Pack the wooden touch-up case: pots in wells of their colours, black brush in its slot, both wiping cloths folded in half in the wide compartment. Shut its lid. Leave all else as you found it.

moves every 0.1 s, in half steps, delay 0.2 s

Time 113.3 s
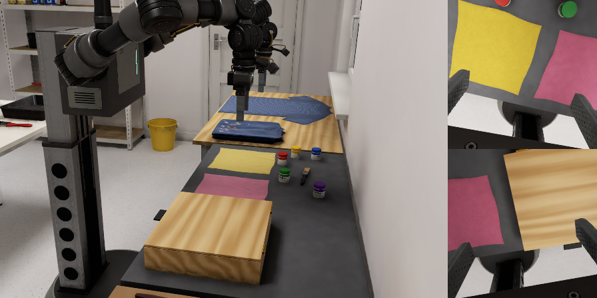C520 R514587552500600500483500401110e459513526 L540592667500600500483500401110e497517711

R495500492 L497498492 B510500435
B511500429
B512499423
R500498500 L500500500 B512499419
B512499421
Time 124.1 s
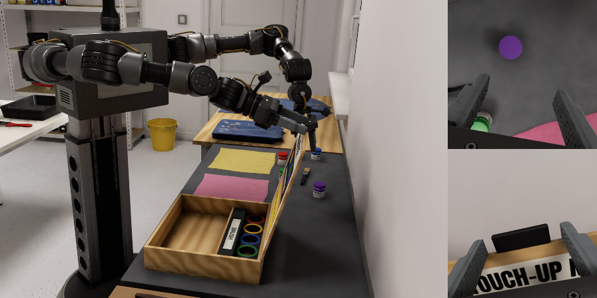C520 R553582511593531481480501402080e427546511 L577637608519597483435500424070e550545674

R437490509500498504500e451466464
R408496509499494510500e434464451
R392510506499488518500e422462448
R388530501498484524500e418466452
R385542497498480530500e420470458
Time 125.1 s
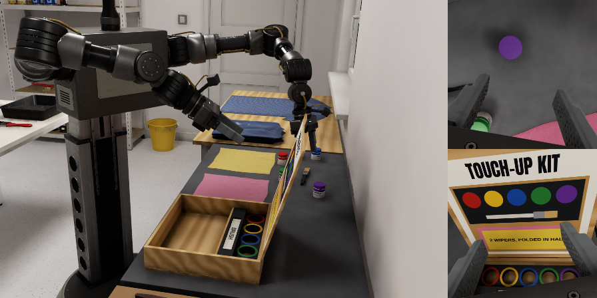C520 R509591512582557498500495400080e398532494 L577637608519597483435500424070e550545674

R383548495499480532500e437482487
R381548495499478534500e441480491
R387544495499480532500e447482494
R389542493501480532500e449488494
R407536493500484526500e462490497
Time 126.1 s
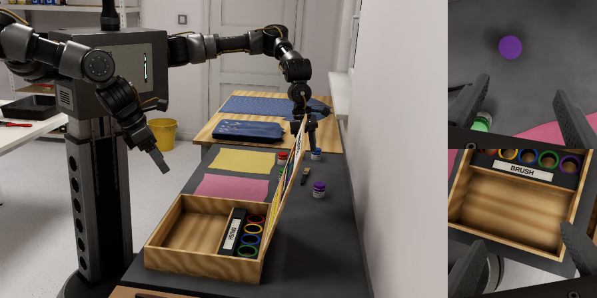C520 R461610509547587515530500405080e372526488 L577637608520597483435500424070e550545674

hold
hold
hold
B500500495
B500500481
R498500498 L498498498 B500500462
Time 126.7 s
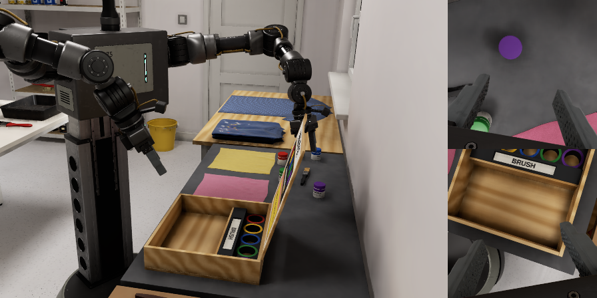C520 R460611509545588515531501405080e371526488 L577637608519597483435500424070e550545674

R494500496 L498498494 B500500448
L495498492 B500500442
B500500446
B500500459
L504500506 B500500478
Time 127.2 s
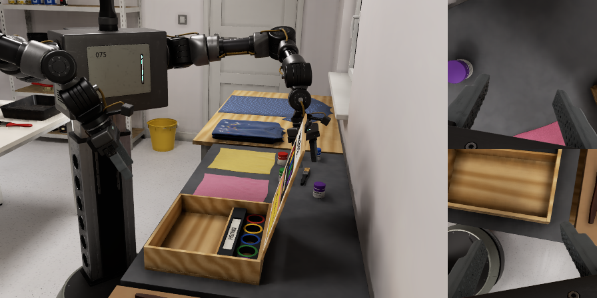C520 R439611500547588508516501401080e351526493 L570637579517597480424500435070e553545652

R504498504
R506498504 L504502506
hold
hold
hold
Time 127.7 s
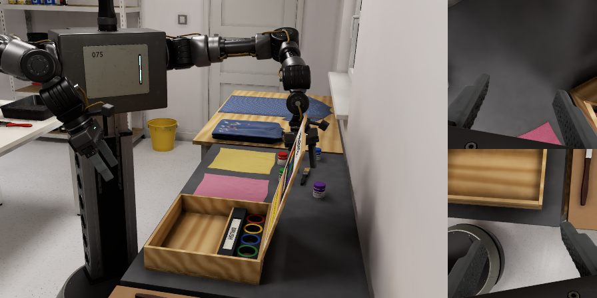C520 R432611498547588505510501401080e340526497 L568637570515597480420500439070e554545640

L505504518494498494500
L517512537489496491500
L527522558483494485500
L531526568477494482500
L534526576476492480500
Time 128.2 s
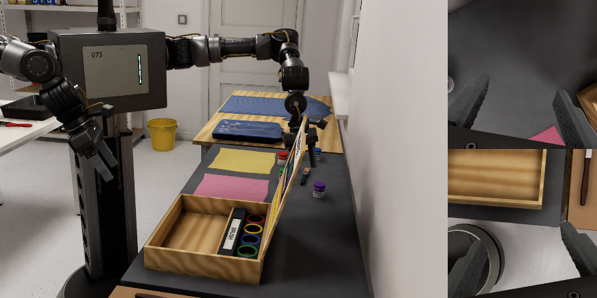C520 R431611498547588506510501401080e340526497 L570639575520595475422500438070e555547646

L536524579479492484500
L539528585491490493500
L537532589502490504500
L534528580509490509500
L529526568509492509500
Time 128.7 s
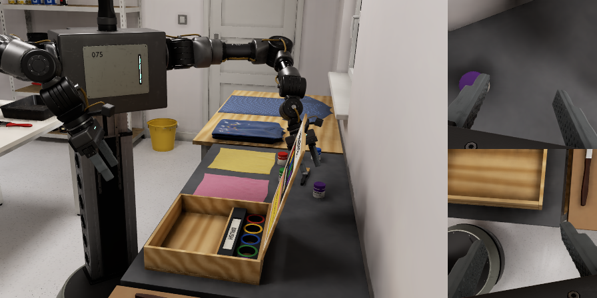C520 R431611498547588506510501401080e340526497 L579646595533587464427500432070e553556674

L520518549509494507500
L513512535
L507504515502498502500
hold
hold
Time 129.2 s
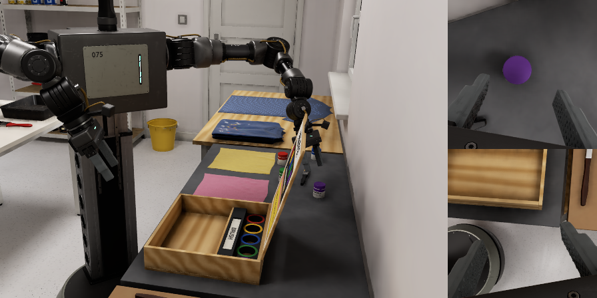C520 R431611498547588506510501401080e340526497 L585651609530591471430500428070e551558682

hold
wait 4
L506516496
L511536491
L515552489
L517556487
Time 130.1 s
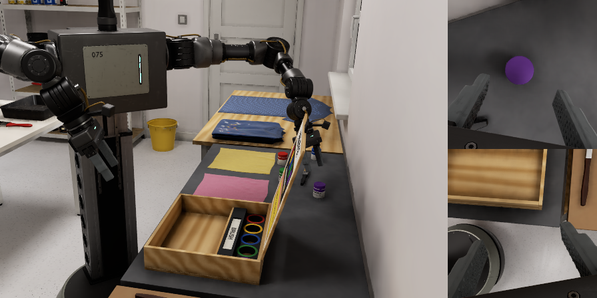C520 R431611498547588506510501401080e340526497 L585652609530591471431500428070e551558681

L515550489e506524469
L513542491
L508528495500500500500
L504516496500500500466
L502508498
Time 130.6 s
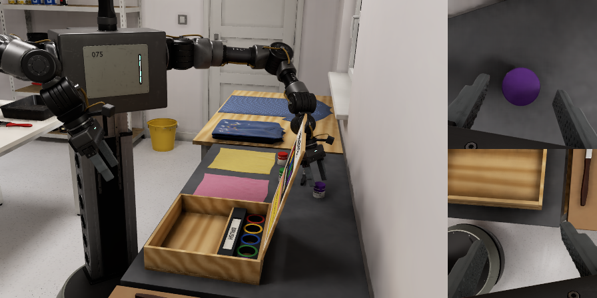C520 R432611498547588506510501401080e340526497 L589665606529591472431500428070e554563673

hold
hold
hold
hold
hold
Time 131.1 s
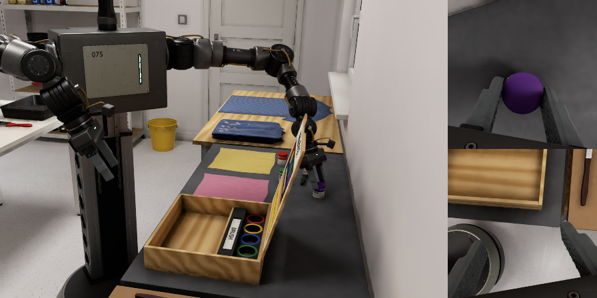C520 R431611498547588506510501401080e340526497 L590667605529591472431500428041e554564671

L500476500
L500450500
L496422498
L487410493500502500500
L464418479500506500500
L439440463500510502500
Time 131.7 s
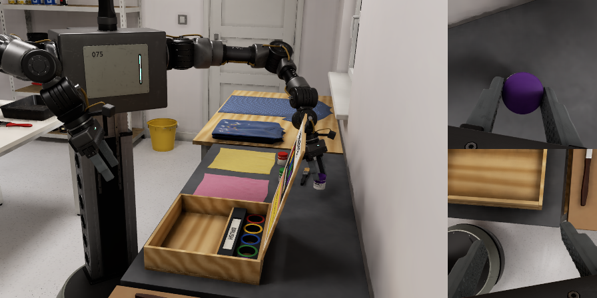C520 R432611498547588506510501401080e340526497 L589656605529591472431500428041e553561674

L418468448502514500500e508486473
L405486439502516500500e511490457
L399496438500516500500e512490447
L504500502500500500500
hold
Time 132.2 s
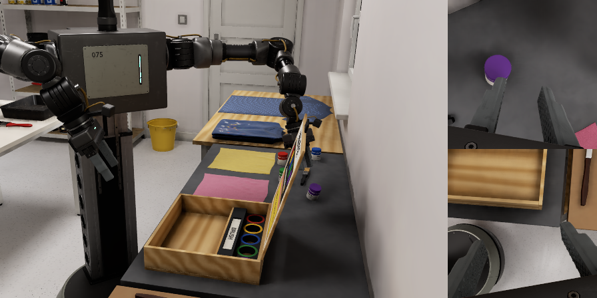C520 R431611498547588506510501401080e340526497 L571645594527591469423501436036e554557673

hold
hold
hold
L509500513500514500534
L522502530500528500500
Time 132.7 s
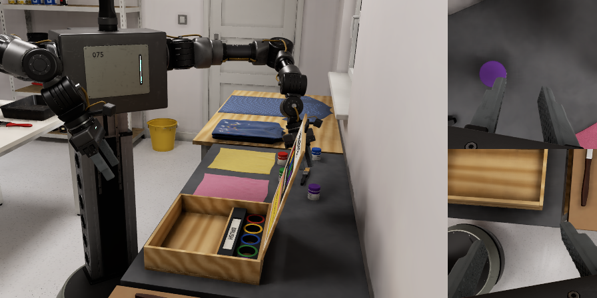C520 R432611499547588505510501401080e340526497 L574645596527591470424500435036e554557673

L532512544500536502500
L531520542500538502500
L527526534500534500500
L520524525500528498500
L509514513500516500500
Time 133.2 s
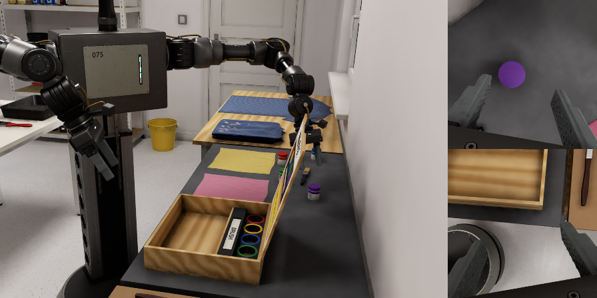C520 R432611499547588505510501401080e340526497 L580648603517592464410500457070e551558681

L502504506
hold
hold
hold
L504518494500498498500
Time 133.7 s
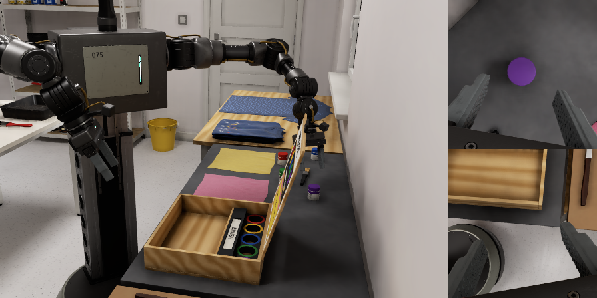C520 R431611498547588505510501401080e340526497 L582651606514592462406500466070e551559683

L505536488498496498500
L507552483498494500500
L507556481498494500500
L507552483498494498500
L505542488498494498500
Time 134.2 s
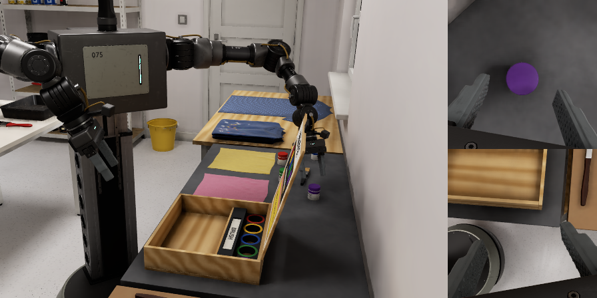C520 R431611498547588505510501401080e340526497 L583659603515591462407500463070e552561679

L503528492
L502516496498498500466
L500508496
hold
hold
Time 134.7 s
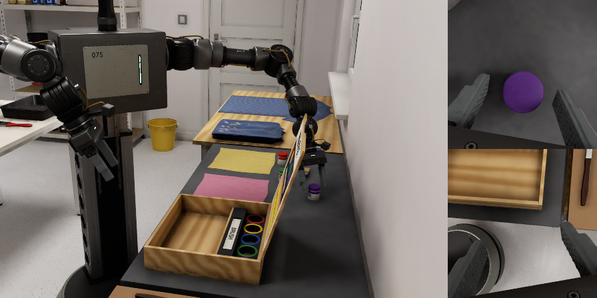C520 R431611498547588506510501401080e340526497 L584667601517591461408500460070e553565673

hold
hold
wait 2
L500476500
L500448500
L496422498e496466528
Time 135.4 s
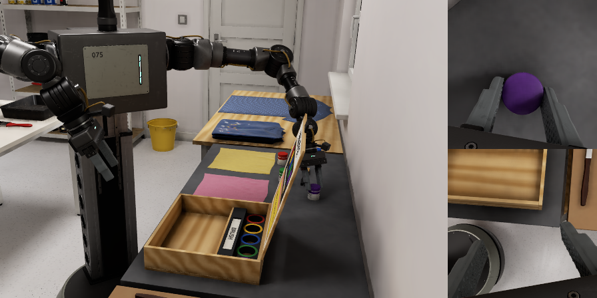C520 R431611498547588506510501401080e340526497 L584667600517591461408500460041e553565672

L485408493
L462418475500498500500
L439442459502496500500
L419468442502494500500
L409486437500494500500
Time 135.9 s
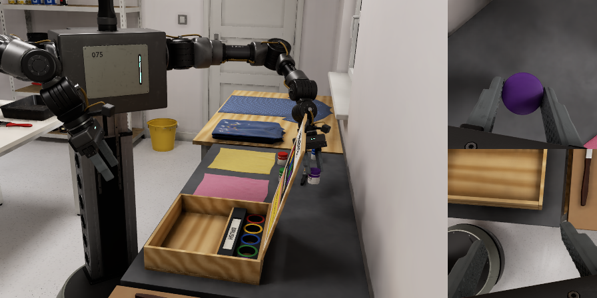C520 R431611498547588506510501401080e340526497 L581649599518590461409500459041e552559679

L405496435500494500500
L405498435500494502500e514492419
L404498433500494502500e510486403
L406498431500494500500
L412498425500494500500
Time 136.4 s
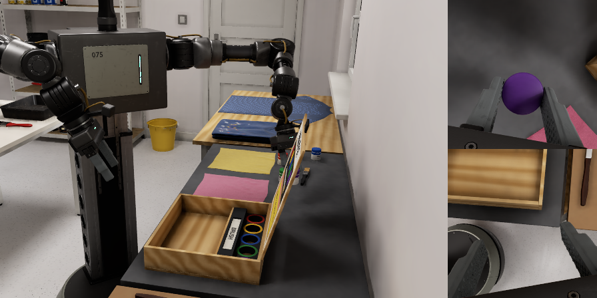C520 R431611498547588505510501401080e340526497 L559645583520591463411500454041e555557665

L418498420500494500500
L425498414
L433500411e476494371
L441500408500502500500e469494382
L451500408500504500500e464494397
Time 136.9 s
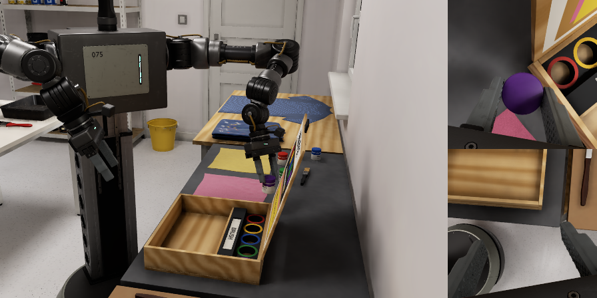C520 R431611498547588505510501401080e340526497 L537645563522591464414501450041e554556634

L458502405
L464502402500504500500
L468502400500506500500
L472500400498506500500
L472500398498506500500
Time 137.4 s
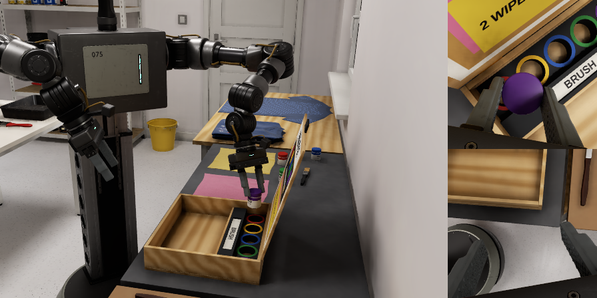C520 R431611498547588505510501401080e340526497 L525646539521591464412501452041e544555607

L474502400500506500500e442504426
L474502400500506500500
L474500398
L474502400498504500500
L477502406498504498500
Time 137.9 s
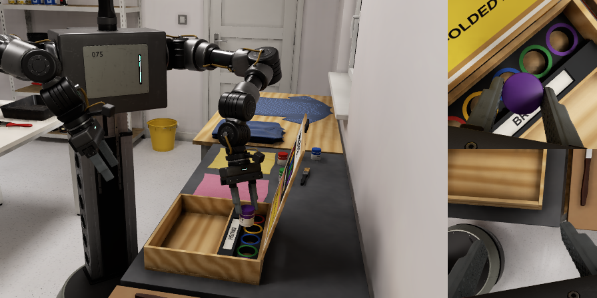C520 R431611498547588505510501401080e340526497 L518646513518591463410500456041e531557588

L482502425498504498500
L485500443
L491498465498502500500
L494498478500502500500
L499498490
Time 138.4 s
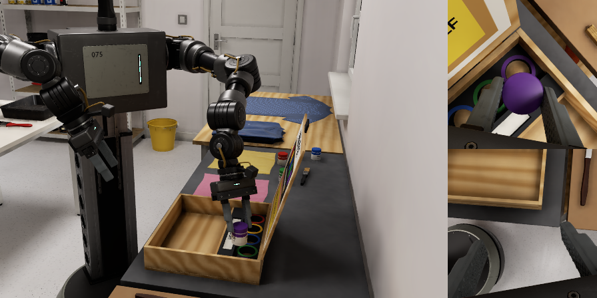C520 R431611498547588506510501401080e340526497 L512647491518591462409500459041e513562573

L500500496
hold
hold
hold
hold
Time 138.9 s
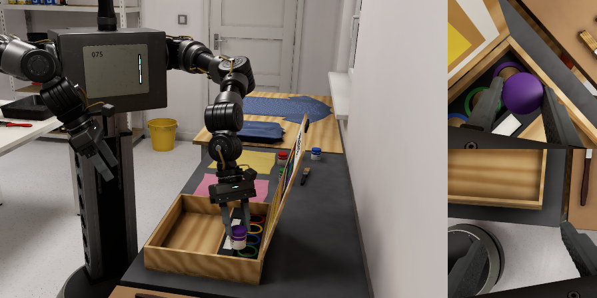C520 R431611498547588506510501401080e340526497 L511647488517591462408500460041e510562571

hold
L500498502
hold
L500500502
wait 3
L512514497
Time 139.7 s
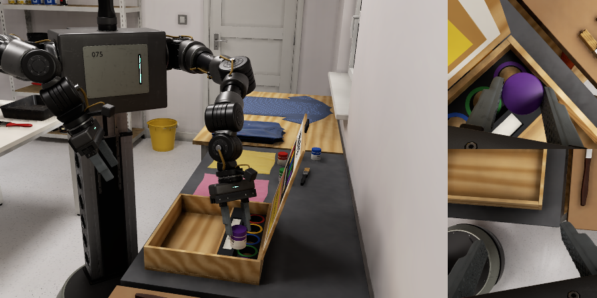C520 R431611498547588506510501401080e340526497 L511647488517591462408500460041e510562572

L522530494
L521540492
L516536495
L508534497
L504532500
L500532500
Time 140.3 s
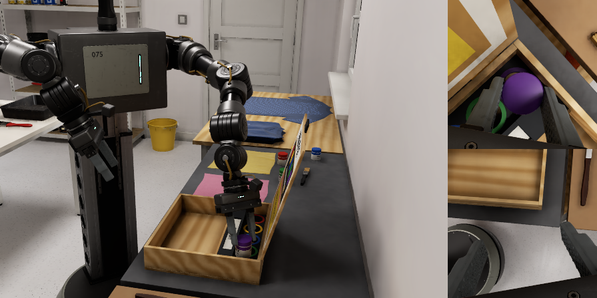C520 R431611498547588506510501401080e340526497 L515653487517591462408500460041e508568571

L500532500e485518493
L500530500
L500524500
L500516502
L500506502
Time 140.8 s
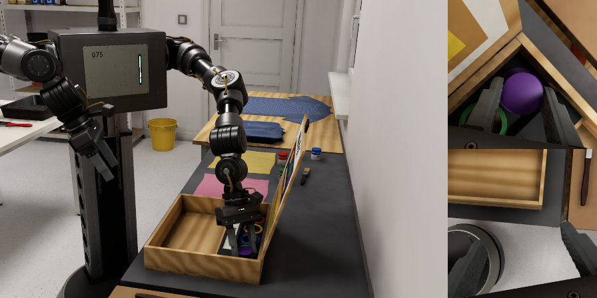C520 R431611498547588506510501401080e340526497 L516663487517591462408500460041e504574570

hold
hold
L500500500500500500514
L500498500500500500506
hold
hold
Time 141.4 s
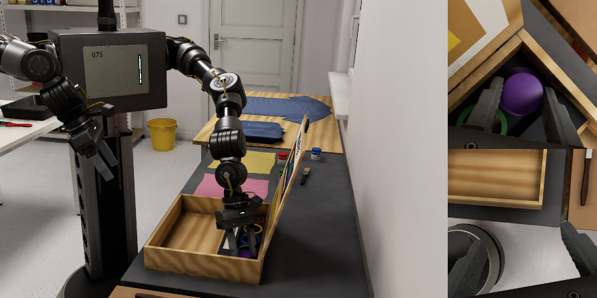C520 R431611498547588506510501401080e340526497 L516665487517591462408500460041e504575570

hold
hold
L500486500
L500464500
L502438502
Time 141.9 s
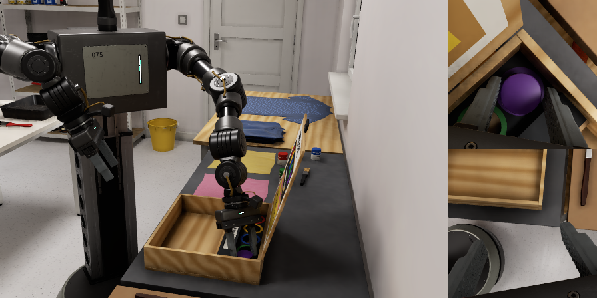C520 R431611498547588506510501401080e340526497 L516665487517591462408500460047e504575570

L500422504
L503424518500500502523
L507448544502500502500e557446534
L516472573504502502500
L522490599
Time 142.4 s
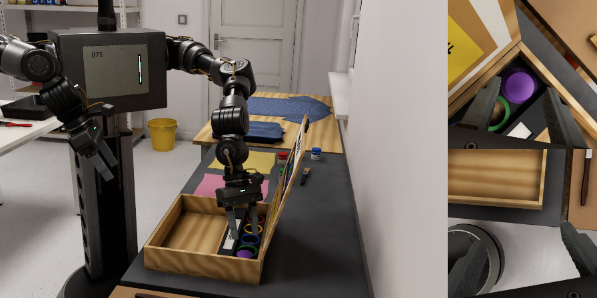C520 R431611498547588506510501401080e340526497 L516648489517591461408500460047e511564572

L523498613504502502500
L523500619504502502500
L523500617504504502500e575486582
Re500500500 L523500617504504504500e567484587
L523500617504502504500
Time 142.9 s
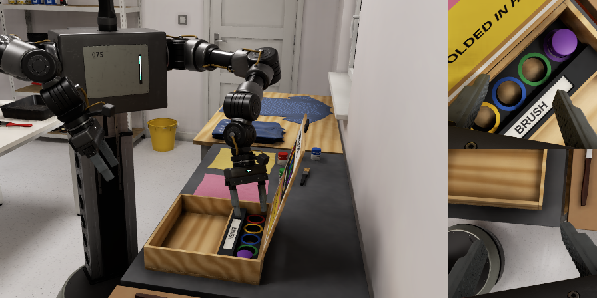C520 R432611498547588506510501401080e340526497 L521646515516592464408501462070e532557589

L523500617504502502500
L523500615504502502500
L523500617506502502500
L521500617506502502500e538494595
L523500617504504502500e532490606
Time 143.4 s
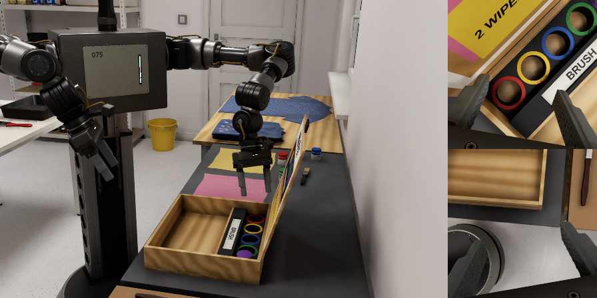C520 R431611498547588506510501401080e340526497 L527645545513593466407500464070e547555612

L523502619504504502500
L523502617504502502500
L525498614504502502500
L527502614504502502500
L531502614506502502500
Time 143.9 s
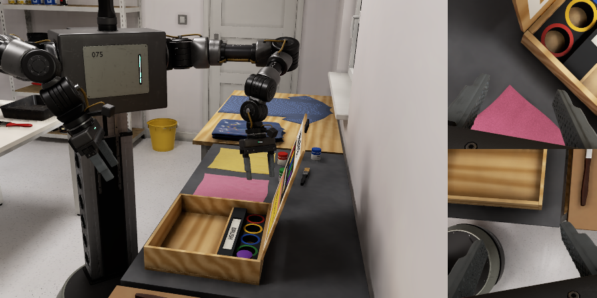C520 R431611498547588506510501401080e340526497 L533645574512594468406500466070e555554640

L533504614506502502500
L537506609504504502500
L541508611504506502500
L544508607504508502500
L548510607504508502500
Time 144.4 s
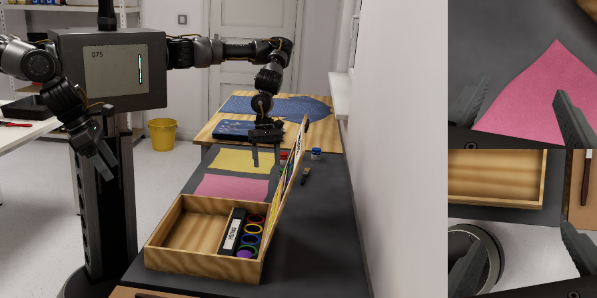C520 R431611498547588506510501401080e340526497 L541646603510595472405500469070e554557674

L552512602504508502500
L554514602504508502500e447518592
L552512594504508502500e454518574
R500500500 L544510579504506500500e464516551
L533508560504504500500
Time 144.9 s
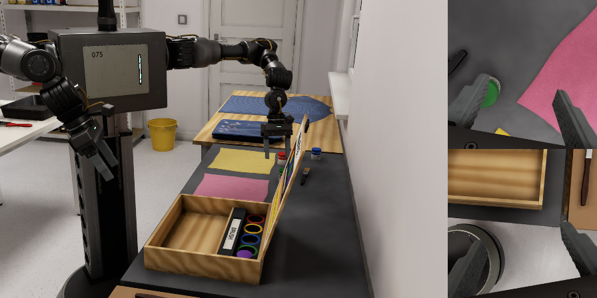C520 R431611498547588506510501401080e340526497 L554649630506596474403499476070e542561702

L521506536502504500500
L512502519
L507500508
L502500502
hold
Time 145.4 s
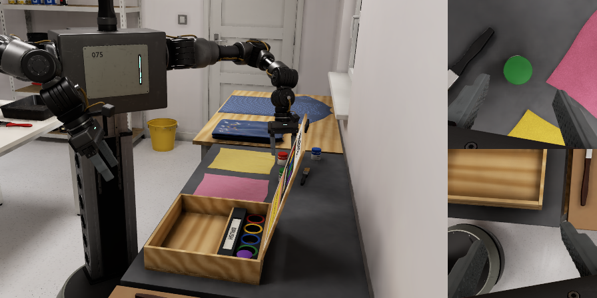C520 R431611498547588506510501401080e340526497 L561650641505597475402500480070e535563711

hold
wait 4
L502518496
L503538492
L505556490502498500500
L507558489
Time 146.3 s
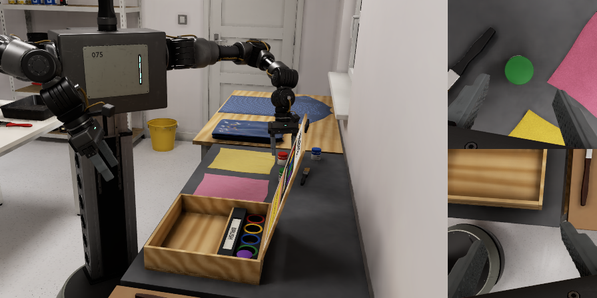C520 R431611498547588506510501401080e340526497 L561651641505597475402500480070e536563711

L505554490
L503544492
L502530494
L502516496500500500466
L502508500
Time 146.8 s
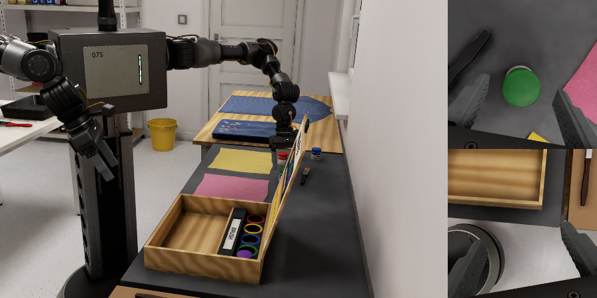C520 R432611498547588506510501401080e340526497 L562665638505597477402500479070e542562702

L500504500
hold
hold
hold
hold
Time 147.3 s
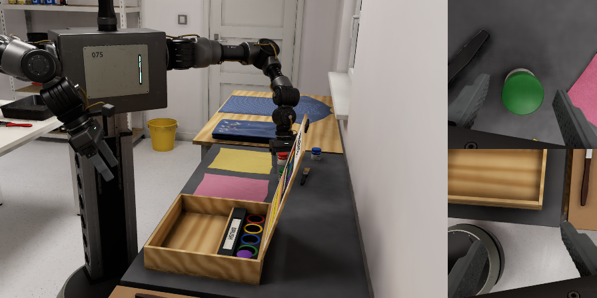C520 R431611498547588506510501401080e340526497 L563668638505597477402500479070e543562700

hold
hold
hold
L500476500
L500448498
L498422494e484490527
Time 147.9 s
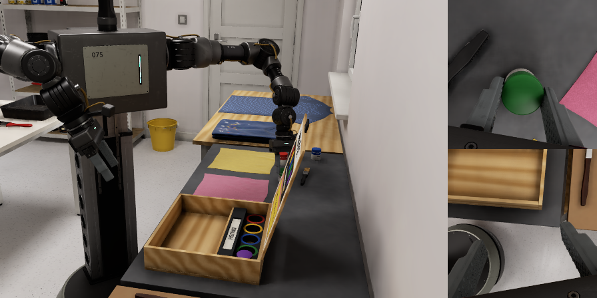C520 R431611498547588506510501401080e340526497 L563668638505597477402500479041e543562700

L493410489
L483420461
L473442434502502500500
L463468409502504500500
L458486395500504500500
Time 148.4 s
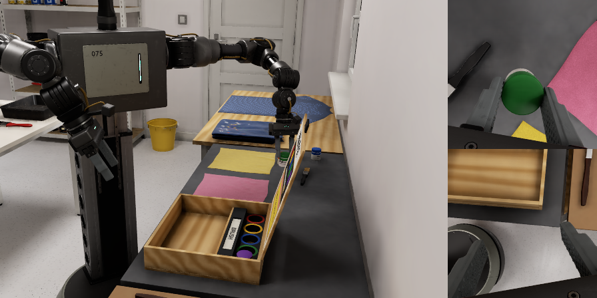C520 R431611499547588505510501401080e341526497 L560649633505597476402500479041e540560705

L454496393500504502500
L454496395500504500500
L454496393500504500500
L456496393
L456496393498504500500
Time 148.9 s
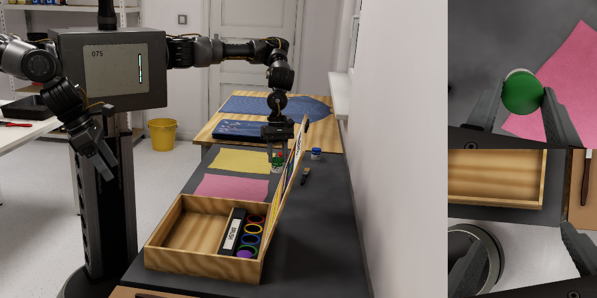C520 R432611498547588505510501401080e341526497 L549646607505597477402500482041e551557682

L454496393
L456496393500504500500
L458498393500504500500
L458498393500504500500
L460500395
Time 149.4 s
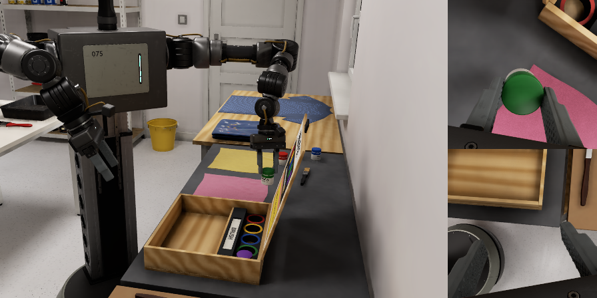C520 R432611498547588505510501401080e341526497 L538645579504597477401500485041e556557651

L464500397498498500500e477498389
L464500397498492500500
L468500400498488500500
L468500402500486500500
L470502402500486500500
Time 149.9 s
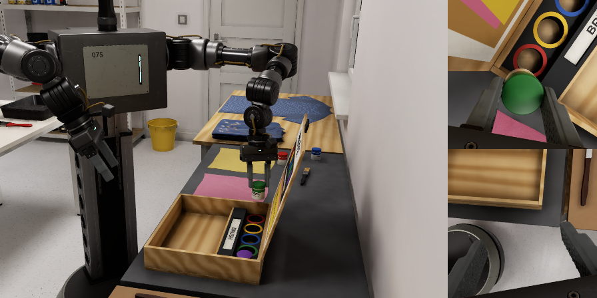C520 R431611498547588505510501401080e340526497 L528645552504597477402500483041e551557622

L472502400500486498500
L472504400498486498500
L472504402498486498500e437504415
L472504402500486500500e427502413
L474502404500486500500
